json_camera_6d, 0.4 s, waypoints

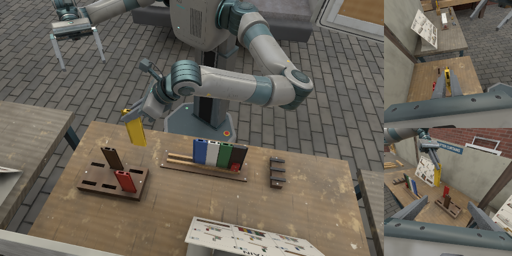R -395 -236 884, 35 93 -13, -91 30 -30, 128. L -199 -37 751, -71 32 62, 18 -77 61, 12. Base. Camera 955, 1 -61 -79
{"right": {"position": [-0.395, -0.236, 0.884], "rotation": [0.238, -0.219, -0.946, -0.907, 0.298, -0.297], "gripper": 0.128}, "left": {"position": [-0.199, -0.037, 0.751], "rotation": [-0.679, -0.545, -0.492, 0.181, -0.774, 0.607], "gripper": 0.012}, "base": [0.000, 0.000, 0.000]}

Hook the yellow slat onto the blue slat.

{"right": {"position": [-0.394, -0.236, 0.884], "rotation": [0.238, -0.219, -0.946, -0.908, 0.296, -0.297], "gripper": 0.128}, "left": {"position": [-0.038, -0.070, 0.784], "rotation": [-0.680, -0.539, -0.496, 0.181, -0.780, 0.599], "gripper": 0.000}, "base": [0.000, 0.000, 0.000]}
